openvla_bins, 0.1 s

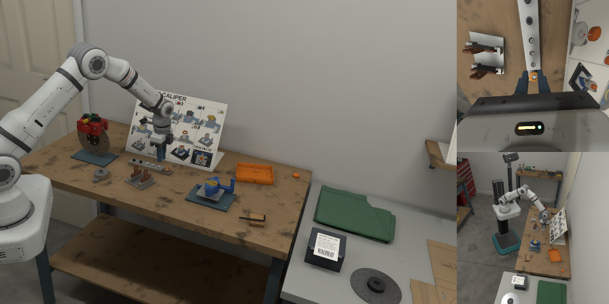R -278 24 1554, -10 88 47, 31 -42 85, 18. Base. Camera 852, 10 -88 -47

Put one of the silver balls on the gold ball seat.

127 130 130 128 128 128 42 128 128 128
